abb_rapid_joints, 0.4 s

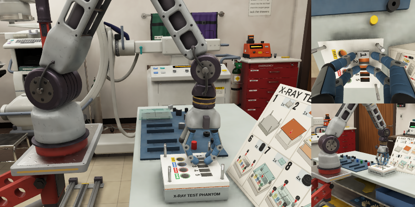R joints 17 27 123 -1 33 -14, 698 -135 69, -4 0 -100, 100 -4 -4, 35, tips 18 -25 146, 18 27 146, -18 15 144, -18 -15 144. Torso joints 425. Base. Camera 540 -774 405, 5 96 -26, 100 -6 -3
MoveAbsJ [17.4,26.9,122.6,-1.2,32.5,-13.9], vmax, fine, tool0;
g_MoveTo 35.4;
Set_thumb [18.3,-24.8,146.5];
Set_index [18.4,26.5,146.2];
Set_middle [-18.4,15.0,144.3];
Set_ring [-18.4,-14.7,144.2];
Set_torso [425.0];
Set_base [0.0,0.0,0.0];

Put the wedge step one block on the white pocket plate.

MoveAbsJ [17.0,23.5,121.9,-1.1,36.8,-13.9], vmax, fine, tool0;
g_MoveTo 46.8;
Set_thumb [18.3,-27.5,146.6];
Set_index [18.4,34.9,146.2];
Set_middle [-18.4,25.4,145.8];
Set_ring [-18.4,-25.9,146.2];
Set_base [0.0,-0.2,0.0];
